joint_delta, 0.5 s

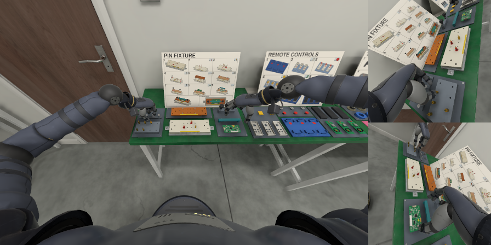R joints -54 120 37 110 119 -31 -29, 498 -242 916, 0 0 -100, 56 83 0, 74, tips 15 2 125, 23 91 125, 7 91 125, -10 40 66, -22 39 59. L joints 55 53 -58 110 67 -62 7, 527 169 876, 0 0 -100, -72 70 0, 7, tips 15 -31 124, 15 -63 126, 7 -44 74, -10 -40 66, -21 -39 60. Torso joints 643. Base. Head 0 52. Camera 125 0 1348, 62 0 -79, 0 -100 0

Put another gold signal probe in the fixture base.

R501500500500499500501499t500500499i499500500m500500500r500500500l500500500 L488507499492501514485501t500500500i500500500m500500500l500500500 B500500500 E499500
